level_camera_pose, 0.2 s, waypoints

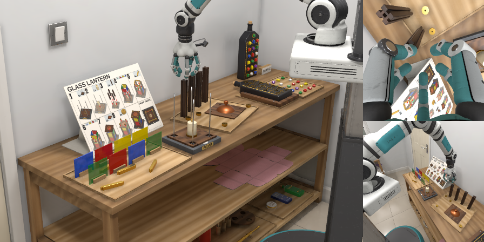R 25 755 2320, 2 99 11, -47 11 -88, 46, tips 0 -31 146, 30 -9 146, 18 25 146, -18 25 146, -29 -9 146. Base. Camera 988, 0 39 92, 100 -1 0
R506689830502599511453511412046t500500500i500500500m500500500r500500500l500500500 B500500500

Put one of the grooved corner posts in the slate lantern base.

R505694838501599514453512413046m500500499
